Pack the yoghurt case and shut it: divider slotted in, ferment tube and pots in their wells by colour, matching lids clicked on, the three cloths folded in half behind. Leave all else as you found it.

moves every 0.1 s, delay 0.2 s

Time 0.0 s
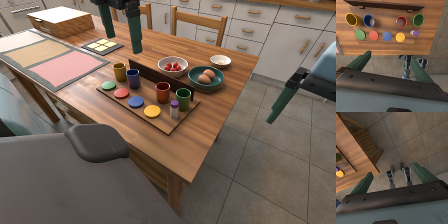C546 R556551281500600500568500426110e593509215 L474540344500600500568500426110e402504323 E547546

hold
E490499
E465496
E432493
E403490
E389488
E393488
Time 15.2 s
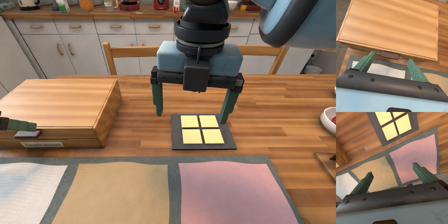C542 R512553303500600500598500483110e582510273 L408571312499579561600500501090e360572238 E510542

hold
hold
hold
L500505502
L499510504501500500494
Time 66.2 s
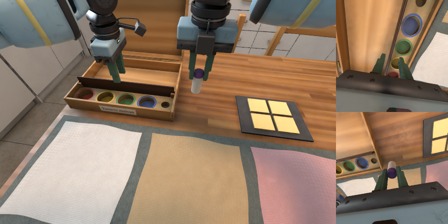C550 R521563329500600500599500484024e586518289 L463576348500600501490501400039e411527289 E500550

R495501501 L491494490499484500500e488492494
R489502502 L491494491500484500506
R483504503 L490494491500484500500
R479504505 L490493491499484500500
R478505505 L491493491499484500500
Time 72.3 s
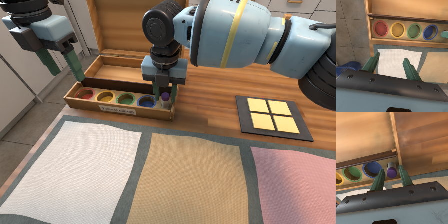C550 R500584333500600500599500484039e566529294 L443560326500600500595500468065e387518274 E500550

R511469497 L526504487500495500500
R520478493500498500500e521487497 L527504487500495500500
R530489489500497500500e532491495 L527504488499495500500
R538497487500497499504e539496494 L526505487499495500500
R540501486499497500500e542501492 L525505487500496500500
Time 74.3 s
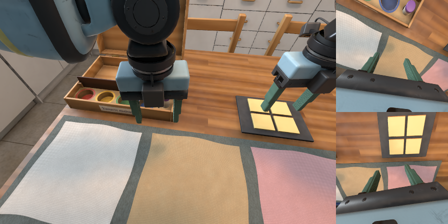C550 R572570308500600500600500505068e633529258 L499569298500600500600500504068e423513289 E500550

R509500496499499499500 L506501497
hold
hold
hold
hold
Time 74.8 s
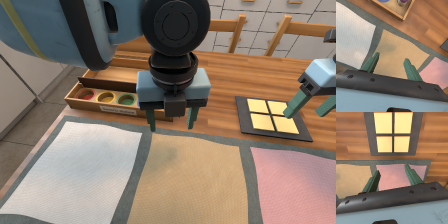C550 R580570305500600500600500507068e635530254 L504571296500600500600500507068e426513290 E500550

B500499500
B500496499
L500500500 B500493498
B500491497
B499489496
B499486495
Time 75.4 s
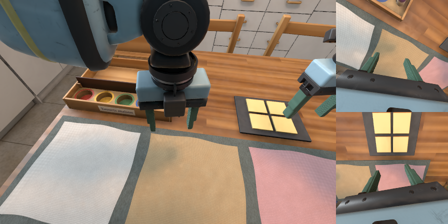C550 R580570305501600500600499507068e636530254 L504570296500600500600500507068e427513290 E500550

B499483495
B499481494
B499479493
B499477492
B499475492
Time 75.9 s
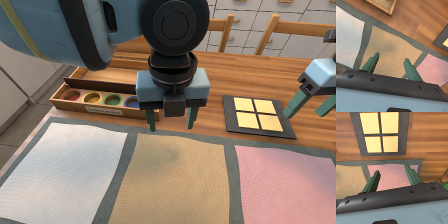C550 R580570305500600500600500507068e637530254 L504570296500600500600500507068e428513290 E500550

B499473491
B499471491
B499469490
B499467489
B499466489
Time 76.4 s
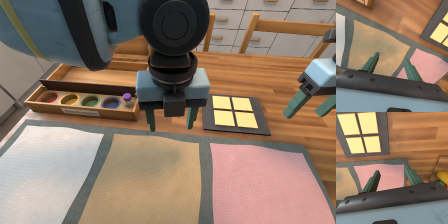C550 R580570305500600500600500507068e635530254 L504570296500600500600500507068e426513290 E500550

B498465489
B498464488
B498463488
B498462488
B498461487
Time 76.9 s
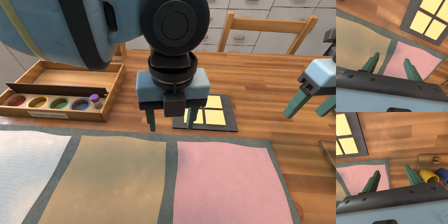C550 R580570305500600500600500507068e638530253 L504570296500600500600500507068e429513290 E500550

B499461487
B499460487
R500500501 B498460487
B498460487
B498461488
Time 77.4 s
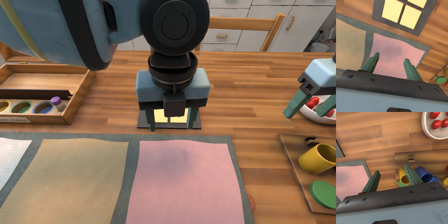C550 R580570305500600500600500507068e638530253 L504570296500600500600500507068e429513290 E500550

B498461488
B498462487
B498463487
B498463488
B499464489
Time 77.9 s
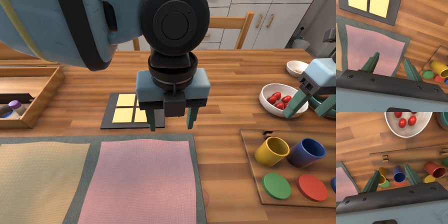C550 R580570305500600500600500507068e637530253 L504570296500600500600500507068e429513290 E500550

B499466489
B499467489
B498468490
B498470490
B499472491
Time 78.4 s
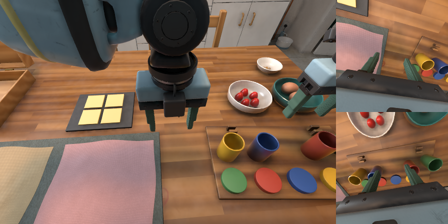C550 R580570305500600500600500507068e635530254 L504570296500600500600500507068e426513290 E500550

B499474491
B499476492
B499478493
B499480494
B500483494
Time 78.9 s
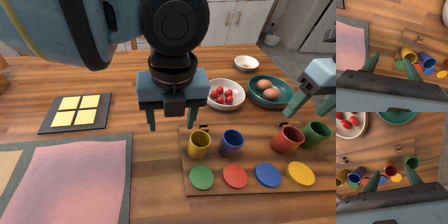C550 R580570305500600500600500507068e635530254 L504570296500600500600500507068e426513290 E500550

B500485495
B500487496
B499490497
B499492497
B500495498
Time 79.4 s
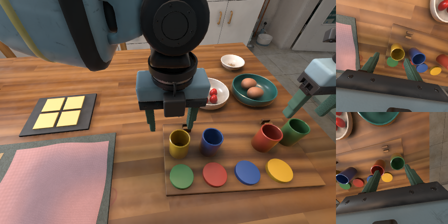C550 R580570305500600500600500507068e636530254 L504570296500600500600500507068e427513290 E500550

hold
hold
hold
hold
hold
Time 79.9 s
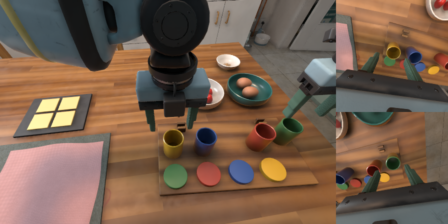C550 R580570305500600500600500507068e635530254 L504570296500600500600500507068e426513290 E500550

hold
hold
R501505500 L501504500
R502510500 L503510499
R503514500 L504515499
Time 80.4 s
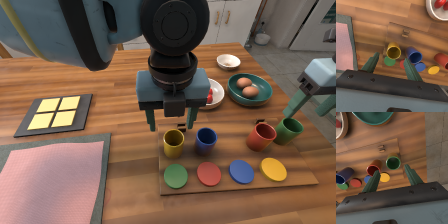C550 R580571305500600500600500507068e635530254 L504571296500600500600500507068e426513290 E500550

R503516500 L504517499500501500500
R502518500 L503517499
R501518500 L502517499
R500518500 L500518500
R500517500 L500518501
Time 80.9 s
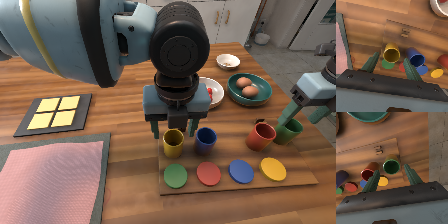C550 R581580305500600500600500507068e636533253 L506580296500600500600500506068e428518291 E500550

R500514500 L500514501
R500509500 L500509500
hold
hold
hold
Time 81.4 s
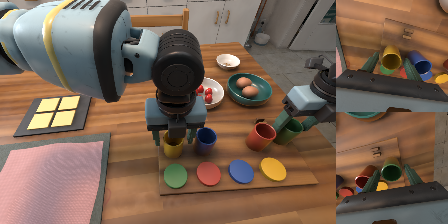C550 R581586305501600500600499507068e637536253 L506586296500600500600500506068e428522292 E500550

R500500500500500500460 L500500500500500500460
R500500500500500500460 L500500500500500500460
R500500500500500500460 L500500500500500500460
R500500500500500500460 L500500500500500500460
R500500500500500500490 L500500500500500500490
R500500500500500500490 L500500500500500500490
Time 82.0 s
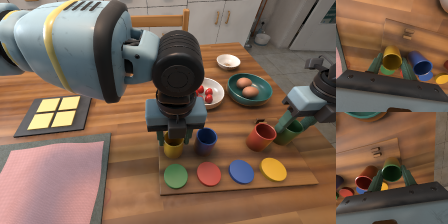C550 R581586305501600500600499507048e637536253 L506586296500600500600500506049e428522292 E500550

R500500500500500500490 L500500500500500500490
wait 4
R500490500 L500489500e499492498
R500478500 L500478500e499484496
R500468500 L500467500
R499463500e498485501 L500462500e499490497
R495464502 L498464504500501500500e498485495
R490471504500501500500 L493472511500502500500e497483494
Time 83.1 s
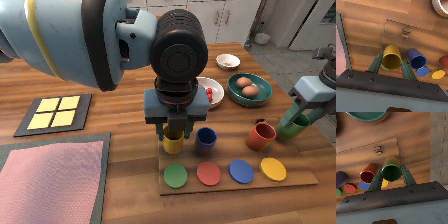C550 R581576305500600500600500507048e636531253 L506575296500600500600500506049e428515291 E500550

R479482508500504500500 L487483521500504500500
R469492513500507500500 L482494529500506500500
R464497515500507500500 L479500534500507500500
R463499515500507501500 L479500536501507500500
R463499515501508501500 L479500535501507500500
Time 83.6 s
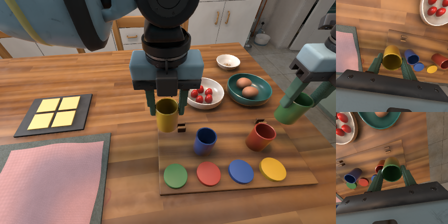C550 R572565309500600500600500501048e630526261 L501565304500600500600500500049e424512289 E500550

R462499515501508500500e472492525 L479501535500507500500e494504500
R462499515500507500500e470492524 L478501536500507500500
R462499516500507501500e470494522 L478500536501507500500
R462499516500508501500e468495521 L478501535501508500500
R462499515501508500500e467494519 L479501535501508500500
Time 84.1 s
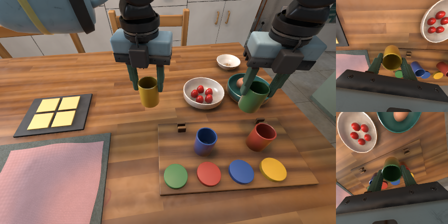C550 R550564318500600500599500486048e612522278 L488566326500600500599500485049e419516289 E500550

R463500515501507500500 L478501536501507500500
R464499515500507500500 L480500534501506500500
R472499511500505500500 L485501526500505501500
R482499507501503500500 L490500517500504501500
R492499504501502501500 L495499508501502500500
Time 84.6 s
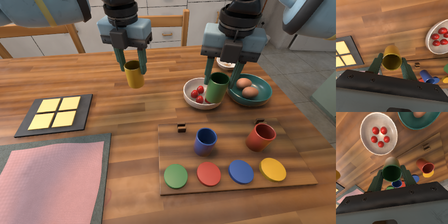C550 R529564326500600500596500472048e593521287 L477567345500600500596500472049e422520291 E500550

hold
R500500500
L501500500
hold
B500501501
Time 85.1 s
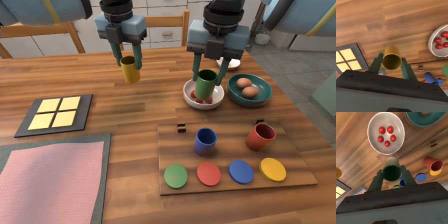C550 R526564328499600501595501470048e592521288 L475567348500600500595500470049e422520291 E500550

B500504502
B501507503
B501509504
B501511505
B501514506
B502516508
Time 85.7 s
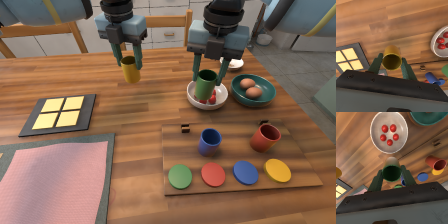C550 R526564328499600500595501470048e591521288 L475567348500600500595500470049e421520291 E500550

B502518509
B502521510
B502523511
B502525512
B502527513
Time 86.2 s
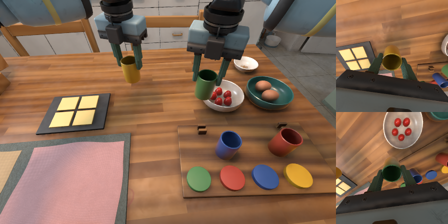C550 R526564328499600500595501470048e590521288 L475567348500600500595500470049e420521291 E500550

B503529514
B503530515
B503532516
B503534516
B503535517
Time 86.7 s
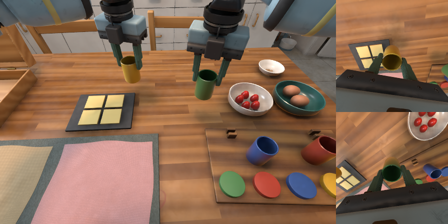C550 R526564328499600500595501470048e592521288 L475567348500600500595500470049e422520291 E500550

B503536517
B503537518
B503538518
B503539519
B503539519
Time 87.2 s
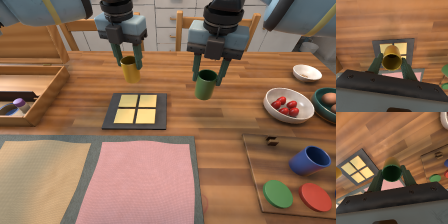C550 R526564328499600500595501470048e589521289 L475567348500600500595500470049e419521291 E500550

B503539519
B504540519
B504540519
B503540520
B503539519
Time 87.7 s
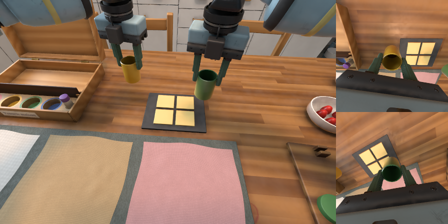C550 R526564328499600501595501470048e589521289 L475567348500600500595500470049e419521291 E500550

B503539519
B503538518
B503537518
B503536518
B503535517
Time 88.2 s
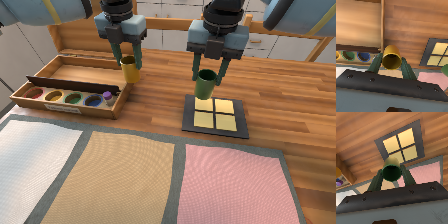C550 R526564328500600500595501470048e589521289 L475567348500600500595500470049e420520291 E500550

B503534516
B503533516
B503532516
B503530514
B503528513
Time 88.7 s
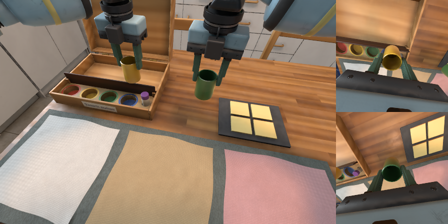C550 R526564328499600500595501470048e589521289 L475567348500600500595500470049e420521291 E500550

B502525512
B502523512
B502522511
B502520509
B502517508
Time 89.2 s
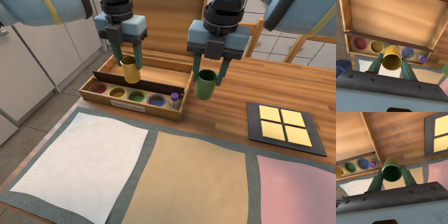C550 R526564328499600500595501470048e592521288 L475567348500600500595500470049e422521291 E500550

B501514507
B501512506
B501510505
B501507504
B500505502
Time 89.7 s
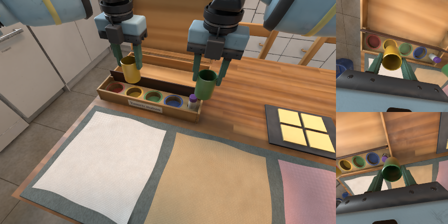C550 R526564328499600500595501470048e592521288 L475567348500600500595500470049e422521291 E500550

hold
hold
hold
hold
hold
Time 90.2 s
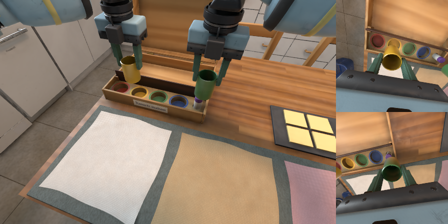C550 R526564328499600501595501470048e592521288 L475567348500600500595500470049e422521291 E500550

L501505500
L502511501
L503516501500501500500
L503518501
L503519501500501500500
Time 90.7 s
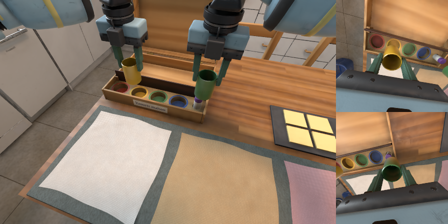C550 R526564328499600501595501470048e592521288 L475569348500600500595500470049e422522291 E500550

L503519501500501500500
L502515501500501500500
L502509501
L501504501
L500501500
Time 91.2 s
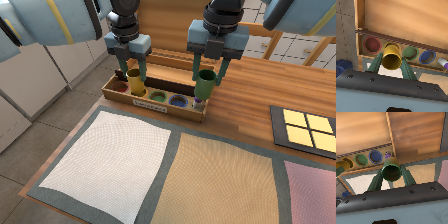C550 R526564328499600500595501470048e592521288 L477579349500600500595500468049e423528293 E500550

hold
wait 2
L500500500
L500501500
L500503499
L500504499
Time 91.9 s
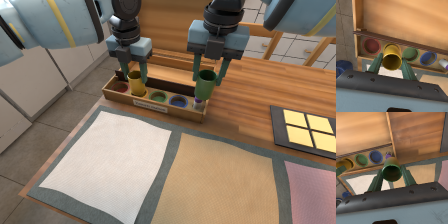C550 R526564328499600501595501470048e592521288 L477580349500600500595500468049e423528293 E500550

L500505500
L500505500
L500505500
L500505500
L500505500
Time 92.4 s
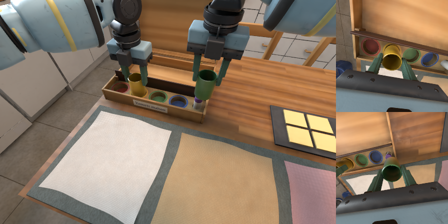C550 R526564328499600500595501470048e592521288 L477583349500600500595500468049e423529293 E500550

L500505500
L500505500
L500505500e500499500
L500504500
L500503499
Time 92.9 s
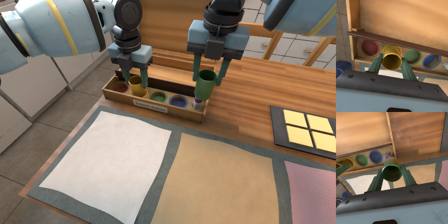C550 R526564328499600500595501470048e592521288 L477586349500600500595500468049e422531293 E500550

L500503500
L500503500
L500503500
L500503500
L500503500
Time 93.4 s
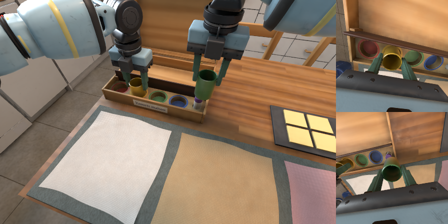C550 R526564328499600500595501470048e592521288 L477588348500600500595500467049e422531293 E500550

hold
L500500500
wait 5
L500500500500500500512
hold
hold
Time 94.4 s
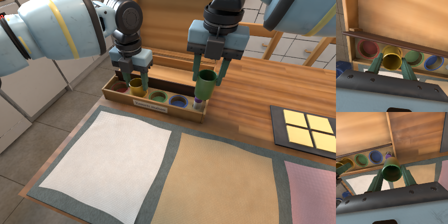C550 R526564328499600501595501470048e592521288 L477588349500600500595500468049e422531293 E500550

hold
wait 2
L501491500
L500481500500500500503
L499471499
L497469497
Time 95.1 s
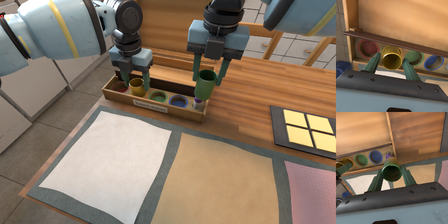C550 R526564328499600500595501470048e592521288 L477587348500600500595500468061e423531293 E500550

L491472493500499500500
R499500501 L484478488499497500500
R492500503 L477484484499496500500e473489490
R485501507 L473488481500496500503e468489488
R478502510 L471490480500495500500
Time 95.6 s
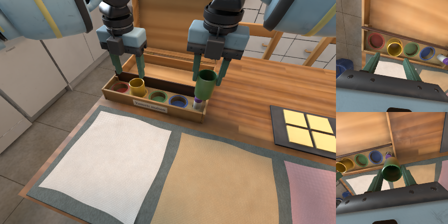C550 R526564328499600500595501470048e590521288 L472571345500600500596500470064e415523290 E500550

R473503512 L472490480499495500500
R471502514 L472489480499495500500
R471503514500501500500 L473490480499495500500
R471503514 L479492485
R471503514 L486495490500498500500
